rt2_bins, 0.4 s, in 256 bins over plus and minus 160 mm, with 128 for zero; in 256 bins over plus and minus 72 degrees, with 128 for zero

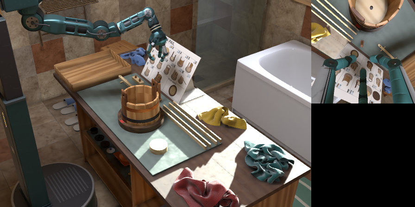R 632 -289 1141, 0 0 -100, -17 98 0, 39, tips 0 -29 153, 24 14 152, -24 14 153. Base. Camera -473 -1922 2184, 46 69 -56, 83 -56 -1

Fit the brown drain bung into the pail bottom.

0 129 126 102 129 129 145 187 128 128 128 128 128 128 128 128 128 128 128 128
